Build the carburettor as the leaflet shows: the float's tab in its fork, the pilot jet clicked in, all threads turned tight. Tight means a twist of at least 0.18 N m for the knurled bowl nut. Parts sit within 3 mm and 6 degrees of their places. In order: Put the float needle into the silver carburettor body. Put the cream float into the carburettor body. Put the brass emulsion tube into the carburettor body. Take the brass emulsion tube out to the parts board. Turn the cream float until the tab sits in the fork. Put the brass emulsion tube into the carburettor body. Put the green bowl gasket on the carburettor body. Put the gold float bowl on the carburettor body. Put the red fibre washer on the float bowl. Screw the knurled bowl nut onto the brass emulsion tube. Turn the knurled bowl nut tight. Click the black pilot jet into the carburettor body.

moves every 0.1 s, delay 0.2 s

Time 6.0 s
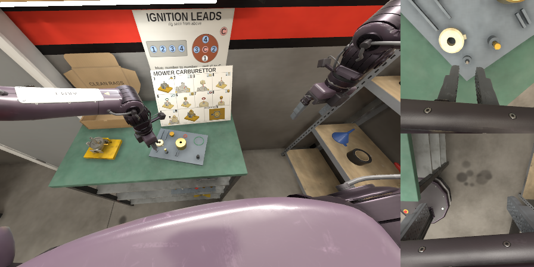C556 R598596332500600500598500519110e610508260 L441645327500600500559500419022e398536280

hold
L499499498
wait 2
L499499499
hold
L499500499
L500506500
L502512501
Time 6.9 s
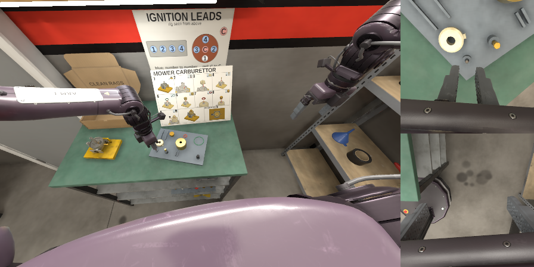C556 R598596332500600500598500519110e610507260 L441645326500600500559500419022e397536280

L501516501
L500518500
L499515498
L499510498
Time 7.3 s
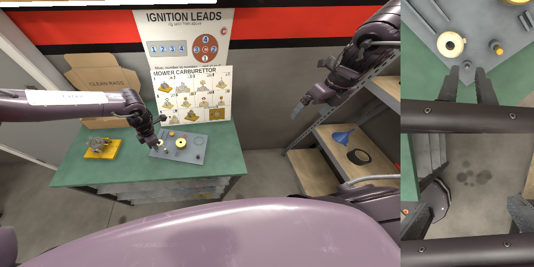C556 R598596332500600500598500519110e610507260 L441651327500600500559500419022e399540282

L499504499
hold
hold
L500500499500500500478
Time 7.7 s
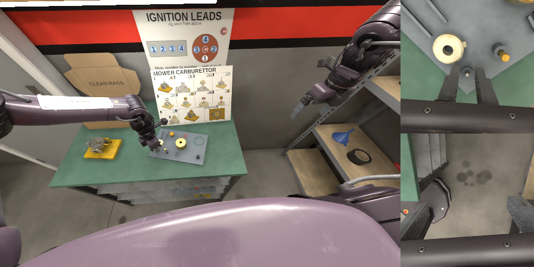C556 R598596332500600500598500519110e610507260 L441655327500600500559500419022e400542282

hold
hold
hold
L499499498
hold
